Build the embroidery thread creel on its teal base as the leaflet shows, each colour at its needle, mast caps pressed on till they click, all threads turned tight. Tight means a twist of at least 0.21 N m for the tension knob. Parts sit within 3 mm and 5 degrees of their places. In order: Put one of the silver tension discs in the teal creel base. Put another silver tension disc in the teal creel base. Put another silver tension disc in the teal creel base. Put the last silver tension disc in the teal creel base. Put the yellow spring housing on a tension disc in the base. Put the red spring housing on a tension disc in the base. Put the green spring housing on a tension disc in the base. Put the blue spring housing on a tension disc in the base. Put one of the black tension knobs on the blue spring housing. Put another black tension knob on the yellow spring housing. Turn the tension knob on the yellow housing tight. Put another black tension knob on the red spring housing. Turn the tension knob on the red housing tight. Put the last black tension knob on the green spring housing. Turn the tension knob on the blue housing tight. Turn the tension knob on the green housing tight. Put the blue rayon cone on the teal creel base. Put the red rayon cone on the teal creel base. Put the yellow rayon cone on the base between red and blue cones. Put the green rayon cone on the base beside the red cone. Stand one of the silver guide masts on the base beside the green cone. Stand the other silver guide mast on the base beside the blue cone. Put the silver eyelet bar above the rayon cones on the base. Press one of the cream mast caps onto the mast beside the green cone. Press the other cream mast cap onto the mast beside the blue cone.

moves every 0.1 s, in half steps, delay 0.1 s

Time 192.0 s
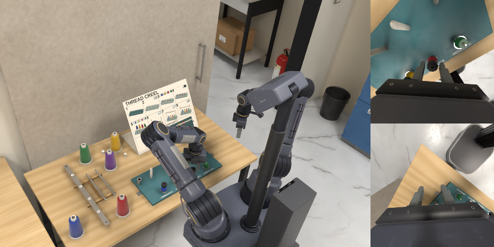C540 R586818613500600500480500402044e628711568 L528847572500600500600500504037e482747523

L500498497501396501500
L500498497501398501500
L500498497500396500500
L500498497500396500500
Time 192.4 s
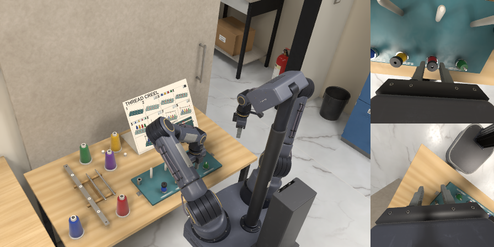C540 R586818613500600500480500402044e628711568 L528847572500600500569500572037e487742524

L499498499500396500500
L499498499500398500500
L500500497500396500500e524484501
L500498497500396500500
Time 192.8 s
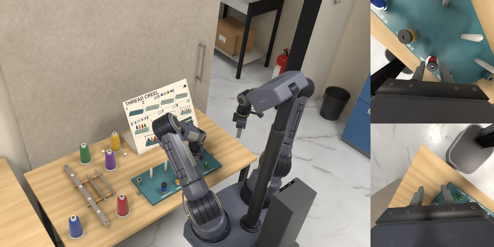C540 R586818613500600500480500402044e628711568 L528847572500600500500500600037e493737524

L500498497500396500500
L501498499501396501500
L500500497500398500500
L500498497500396500500
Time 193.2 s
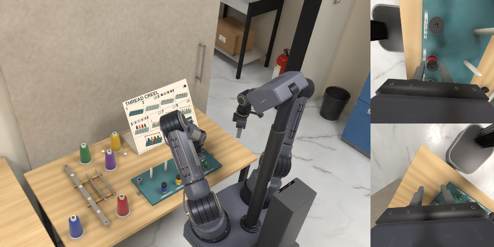C540 R586818613500600500480500402044e628711568 L528847572500600500430500571037e500733525

L499498499500398500500
L500498497500396500500
L500498497500398500500
L500498497500396500500
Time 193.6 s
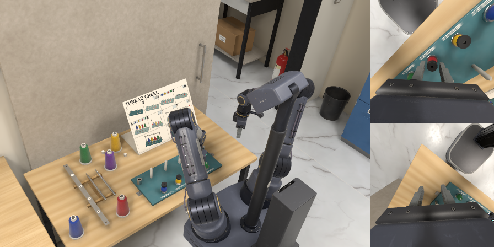C540 R586818613500600500480500402044e628711568 L528847572500600500400500503037e508729525

L500500497500398500500
L500500497500400500500
L500500497500400500500
L500498497500398500500
